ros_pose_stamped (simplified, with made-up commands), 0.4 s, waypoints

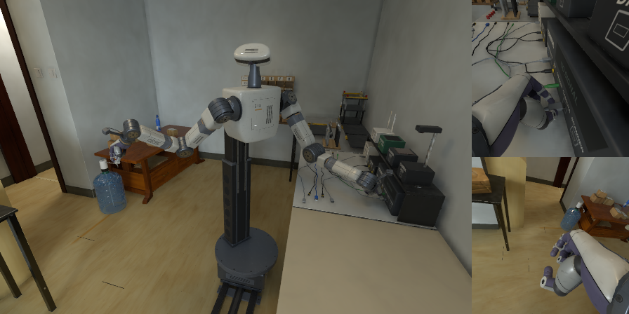R -192 -693 242, 5 -33 -94, -99 -13 0, 11, tips 17 28 106, 17 66 108, 7 43 74, -10 40 66, -21 39 59. L 614 407 41, 44 43 -79, 70 -71 0, 3, tips 13 -34 123, 16 -59 125, 7 -45 63, -10 -43 56, -22 -42 51. Base. Camera 1029 -828 719, -75 54 -39, 59 81 -1
right_pose: {position: {x: -0.1921, y: -0.6934, z: 0.2416}, orientation: {x: 0.741, y: -0.650, z: 0.127, w: 0.110}}
right_gripper: {position: 0.0113}
right_thumb: {thumb_x: 0.0173, thumb_y: 0.0281, thumb_z: 0.1061}
right_index: {index_x: 0.0173, index_y: 0.0656, index_z: 0.1081}
right_middle: {middle_x: 0.0066, middle_y: 0.0432, middle_z: 0.0739}
right_ring: {ring_x: -0.0103, ring_y: 0.0404, ring_z: 0.0660}
right_little: {little_x: -0.0212, little_y: 0.0393, little_z: 0.0592}
left_pose: {position: {x: 0.6144, y: 0.4066, z: 0.0413}, orientation: {x: -0.875, y: -0.358, z: -0.302, w: 0.124}}
left_gripper: {position: 0.0029}
left_thumb: {thumb_x: 0.0131, thumb_y: -0.0339, thumb_z: 0.1232}
left_index: {index_x: 0.0158, index_y: -0.0587, index_z: 0.1250}
left_middle: {middle_x: 0.0065, middle_y: -0.0449, middle_z: 0.0627}
left_ring: {ring_x: -0.0101, ring_y: -0.0428, ring_z: 0.0556}
left_little: {little_x: -0.0220, little_y: -0.0417, little_z: 0.0506}
base: {forward: 0.0000, left: 0.0000, turn_left: 0.000}

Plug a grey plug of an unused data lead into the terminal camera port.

right_pose: {position: {x: -0.1907, y: -0.6923, z: 0.2425}, orientation: {x: 0.740, y: -0.651, z: 0.127, w: 0.111}}
right_gripper: {position: 0.0116}
right_thumb: {thumb_x: 0.0174, thumb_y: 0.0277, thumb_z: 0.1062}
right_index: {index_x: 0.0176, index_y: 0.0661, index_z: 0.1083}
right_middle: {middle_x: 0.0066, middle_y: 0.0432, middle_z: 0.0740}
right_ring: {ring_x: -0.0103, ring_y: 0.0405, ring_z: 0.0656}
right_little: {little_x: -0.0209, little_y: 0.0393, little_z: 0.0591}
left_pose: {position: {x: 0.6204, y: 0.4121, z: 0.0378}, orientation: {x: -0.875, y: -0.357, z: -0.304, w: 0.123}}
left_gripper: {position: 0.0000}
left_thumb: {thumb_x: 0.0217, thumb_y: -0.0691, thumb_z: 0.1056}
left_index: {index_x: 0.0238, index_y: -0.0224, index_z: 0.1040}
left_middle: {middle_x: 0.0065, middle_y: -0.0449, middle_z: 0.0626}
left_ring: {ring_x: -0.0102, ring_y: -0.0431, ring_z: 0.0555}
left_little: {little_x: -0.0216, little_y: -0.0417, little_z: 0.0505}
